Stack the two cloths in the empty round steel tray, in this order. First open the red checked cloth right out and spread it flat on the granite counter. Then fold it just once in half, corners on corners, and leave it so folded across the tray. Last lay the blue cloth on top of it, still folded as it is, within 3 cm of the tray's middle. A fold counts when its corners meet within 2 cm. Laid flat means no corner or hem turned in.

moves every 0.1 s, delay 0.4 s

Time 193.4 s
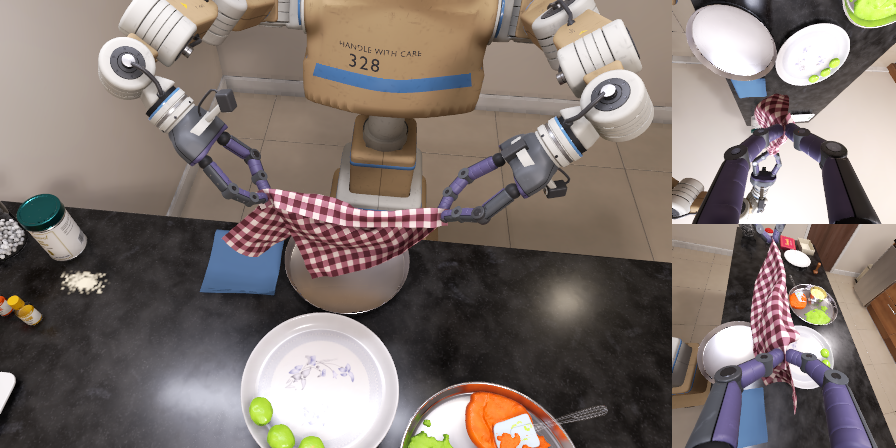C554 R469634364568567469477480405000t500492644i500508645e444608444 L537634357428568488509492401000t500508648i500492648e588609428

R514539512508498495500 L500489515501502500500
R515540512507498495500 L500489515501501500500
R517538512506498495500 L500489515501501500500
R518536512505499496500e506525490 L500490514501501500500
R516526510502500497500 L499493512501501500500
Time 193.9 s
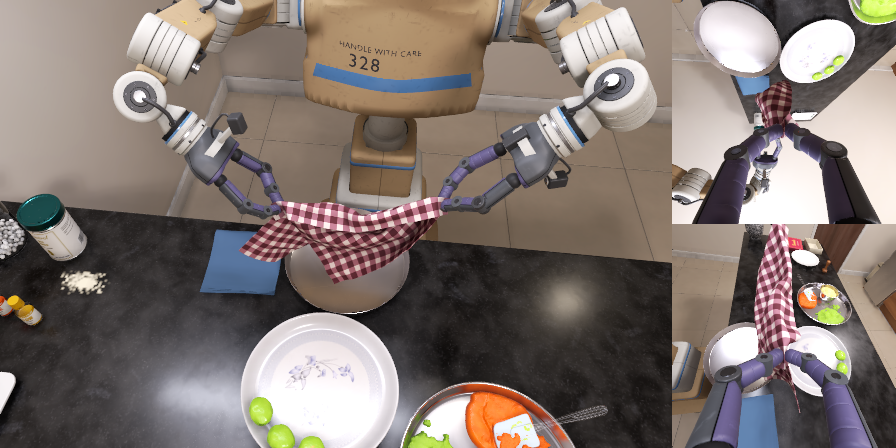C554 R473646367572565476478489403000t500492644i500508645e442612442 L536631360427568490508494400000t500508648i500492648e589606429

R514516507 L499496509
R513514508501500498500 L498497508
R514516510502500498500e487516500 L498497508500500499500
R516516509500500498500e463527505 L498497509e494500501
R516513507498501498500e458539508 L495496511
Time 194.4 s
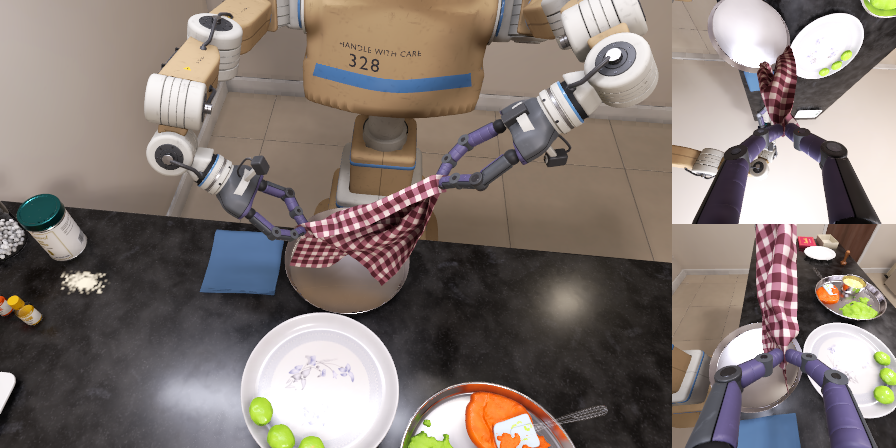C554 R481665371578561484480500402000t500492644i500508645e444624438 L536626366427568492506495400000t500508648i500492648e591602432

R519515507497502497500e469544509 L493495512501501499500
R525517508497502495500e480541508 L495495512
R530517508498502495500e489533507 L496495512
R529514508499501495500 L497497511
R527510507499501495500 L498497510
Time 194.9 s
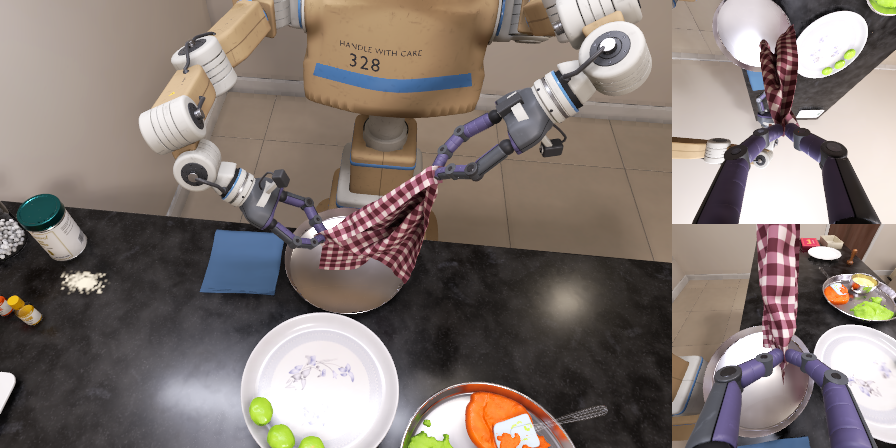C554 R489675373580558484479501402000t500492644i500508645e434637438 L534625369428569493506495400000t500508648i500492648e589600433

R526508506499501496500 L498497510
R525507506499500497500 L498498509
R521506505499500497500 L498498508
R516504504499501497500 L499498507
R509502503
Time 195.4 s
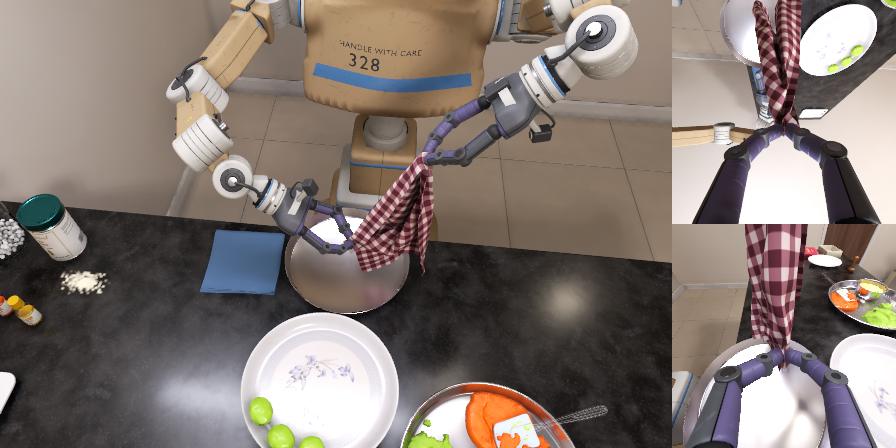C554 R503683376583551480477500403000t500492644i500508645e429654442 L531622374428570494505496400000t500508648i500492648e589597435

R504500503
hold
hold
hold
hold
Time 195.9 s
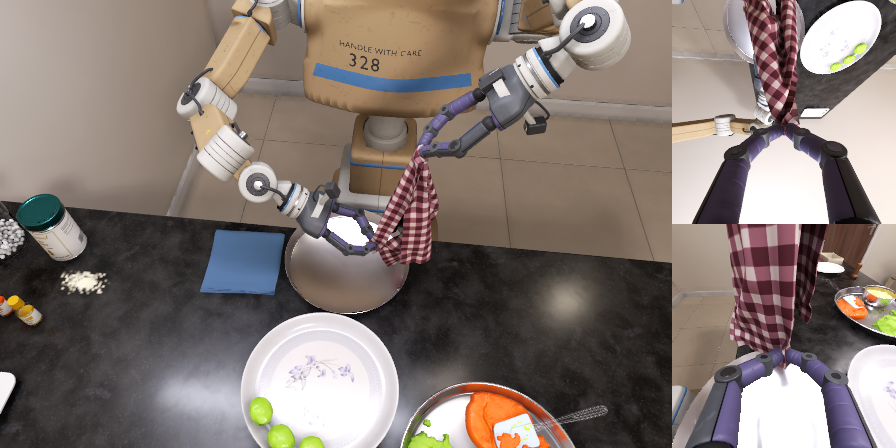C554 R512686378586547479476500403000t500492644i500508645e431661442 L529622376428570494505496400000t500508648i500492648e589596436

R501498501
R501498500
R501498500
hold
hold
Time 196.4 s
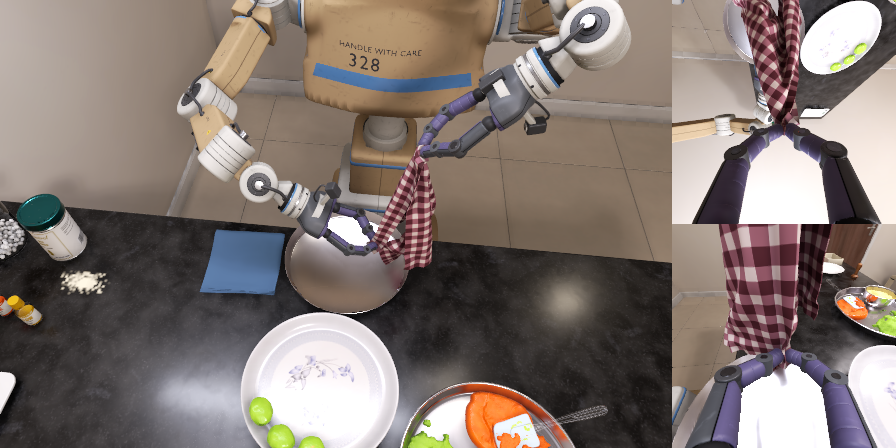C554 R512686378586547479476500403000t500492644i500508645e431661442 L530622376429570494505496400000t500508648i500492648e589596436

hold
hold
hold
hold
hold
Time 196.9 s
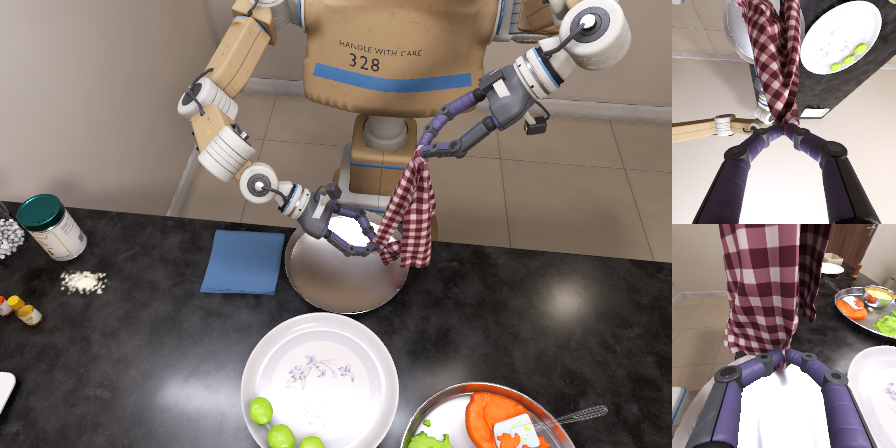C554 R513686377586547479476500403000t500492644i500508645e432660442 L529622376429570494505496400000t500508648i500492648e589596436

hold
hold
hold
Rt500520489i500469480
Rt500510494i500481488
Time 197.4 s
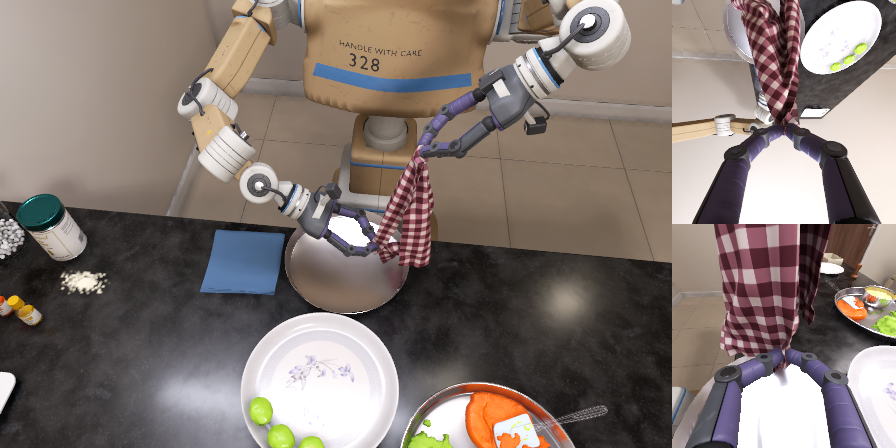C554 R513686377586547479476500403000t500492644i500508645e432660442 L529622376429570494505496400000t500508648i500492648e589596436

Rt500492501i500503499
Rt500481502i500519501
Rt500479503i500522503
hold
Rt500495501i500507501
hold
